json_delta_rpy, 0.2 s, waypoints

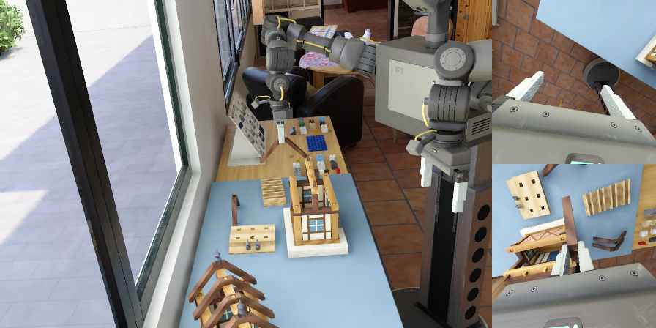R 408 -349 316, 0 0 -100, -48 -88 0, 17. L 442 400 433, 0 0 -100, -26 -97 0, 110. Base. Camera 1201 1052 978, -38 -82 -42, -89 45 -10

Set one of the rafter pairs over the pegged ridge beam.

{"right": {"position": {"x": 0.5, "y": 18.5, "z": 48.3}, "rotation": {"roll": 0.0, "pitch": 0.3, "yaw": 0.1}, "grip": 0.00}, "left": {"position": {"x": -0.1, "y": 0.4, "z": -0.2}}, "base": {"forward": -0.1, "left": 0.0, "turn_left": 0.0}}
